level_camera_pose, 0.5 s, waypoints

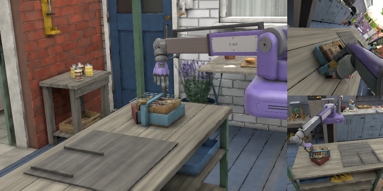R 82 549 2006, 0 100 0, -6 0 -100, 20, tips 15 28 122, 24 63 123, 7 63 123, -9 31 77, -18 32 69. Base. Camera 674, -1 28 96, 100 5 0
R520637751500600500494500400020t500500500i500500500m500500500r500500500l500500500 B500500500

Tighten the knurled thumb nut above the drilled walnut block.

R521637751500600500464500407004t501510497i499494499m499494498r500498493l502498492
